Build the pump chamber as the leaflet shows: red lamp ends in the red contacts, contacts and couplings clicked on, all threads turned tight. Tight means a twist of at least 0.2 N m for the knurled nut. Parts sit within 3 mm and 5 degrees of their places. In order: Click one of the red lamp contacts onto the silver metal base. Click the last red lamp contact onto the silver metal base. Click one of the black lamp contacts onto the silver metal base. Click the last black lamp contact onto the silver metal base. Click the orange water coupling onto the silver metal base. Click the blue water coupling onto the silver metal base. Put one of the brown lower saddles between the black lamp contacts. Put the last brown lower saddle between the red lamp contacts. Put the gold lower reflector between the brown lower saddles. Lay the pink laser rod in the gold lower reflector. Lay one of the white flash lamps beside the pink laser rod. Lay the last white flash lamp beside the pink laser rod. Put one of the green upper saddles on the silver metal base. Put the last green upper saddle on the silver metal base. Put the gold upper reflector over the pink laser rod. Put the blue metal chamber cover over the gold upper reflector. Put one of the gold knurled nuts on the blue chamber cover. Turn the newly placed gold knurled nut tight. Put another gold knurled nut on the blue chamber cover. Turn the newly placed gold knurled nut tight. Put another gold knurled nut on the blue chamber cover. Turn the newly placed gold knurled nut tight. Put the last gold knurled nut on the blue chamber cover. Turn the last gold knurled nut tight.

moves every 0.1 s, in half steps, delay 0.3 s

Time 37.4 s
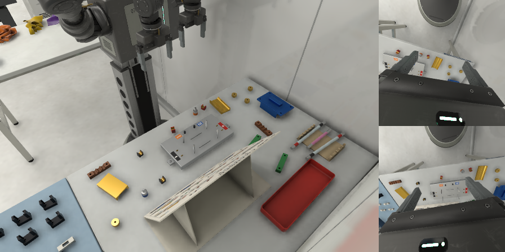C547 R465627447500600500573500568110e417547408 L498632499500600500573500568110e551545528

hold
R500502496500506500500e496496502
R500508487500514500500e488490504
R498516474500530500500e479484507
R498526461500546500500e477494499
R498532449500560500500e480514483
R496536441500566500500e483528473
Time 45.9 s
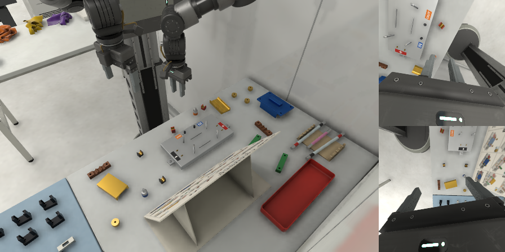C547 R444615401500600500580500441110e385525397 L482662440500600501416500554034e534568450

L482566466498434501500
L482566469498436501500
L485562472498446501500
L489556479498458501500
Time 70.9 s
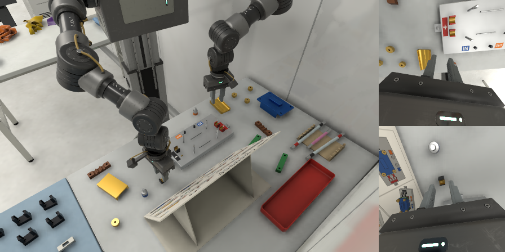C547 R468691365500600500432500574034e421593390 L523672444500600500406500466028e570576471

hold
R500508500
R500518500
R498528501499502498500
R498530501
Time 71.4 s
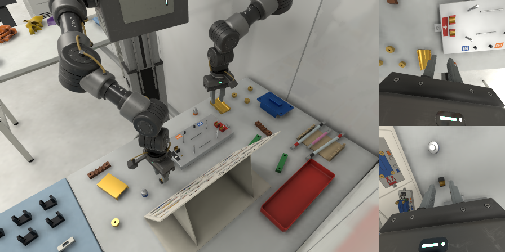C547 R468692365500600500432500574034e421593390 L523672444500600500406500466028e570576471

R500524500500502500500
R500514500500500500466
R501508502
R500504500
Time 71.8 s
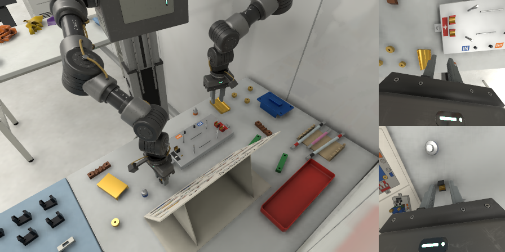C547 R468698365500600500433500574034e422597392 L523672444500600500406500466028e570576471

hold
hold
hold
hold
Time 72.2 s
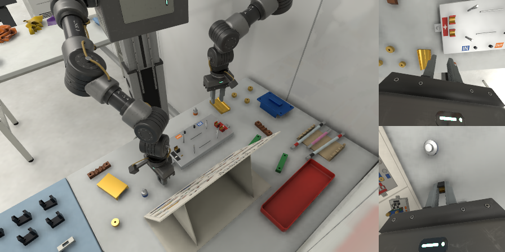C547 R468699365500600500433500574016e423598392 L523672444500600500406500466028e570576471

R500492500
R501482502500498500500
R506470508500488500500
R511466517500474500500
R517472525500456500500e511466494
R522482534501442502500
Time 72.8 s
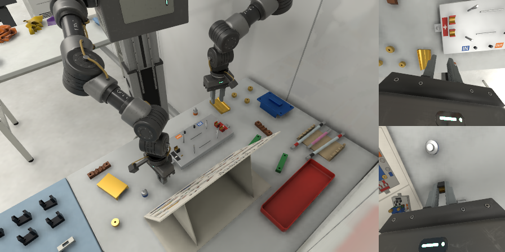C547 R469696366500600500430500572016e421595391 L523672444500600500406500466028e570576471

R527486538500436500500
R528490537500434500500
R527490538500434500500
R527488540500432500500
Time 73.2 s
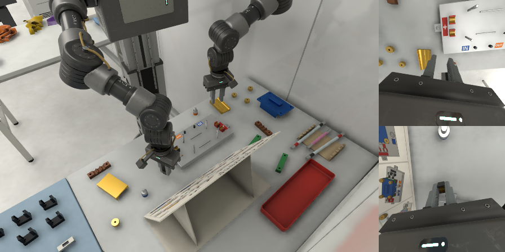C547 R473691373500600500408500540016e424589391 L523672444500600500406500466028e570576471

R529488539500432500500
R527490538500434500500
R528490537500434500500
R526490536500436500500
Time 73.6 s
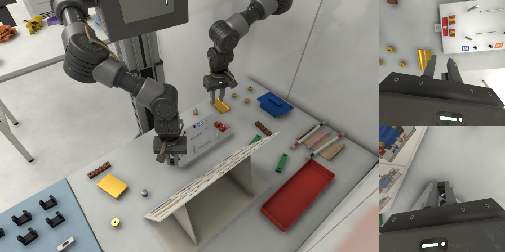C547 R479689381500600500400500490016e429585392 L523672444500600500406500466028e570576471

R521498532500446500500
R516508523500460500500e524494512
R509514513500478500500e521500510
R505514504500492500500
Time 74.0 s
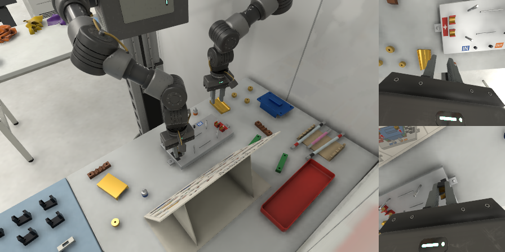C547 R484687388500600500415500447016e435581394 L523672444500600500406500466028e570576471

hold
hold
hold
R499504503
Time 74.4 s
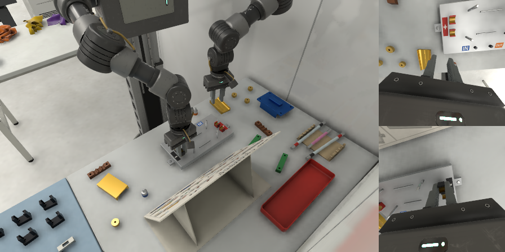C547 R486690390500600500421500438016e438582396 L523672444500600500406500466028e570576471

R499510503
R500518500499498498500
R500524500e498526501
R500522500500500500500e495528503
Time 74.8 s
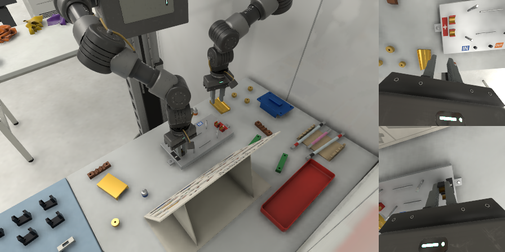C547 R486691390500600500421500439016e438583396 L523672444500600500406500466028e570576471

R500518500e496528502
Re496518502
R500512500
R498504501
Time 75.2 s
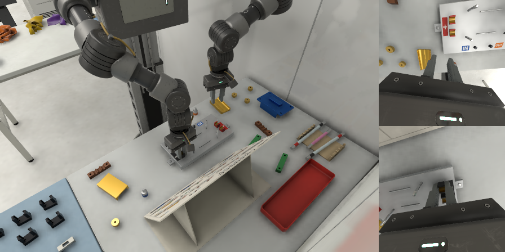C547 R486694390500600500422500438016e437587396 L523672444500600500406500466028e570576471

R498498501
R498496501
hold
hold
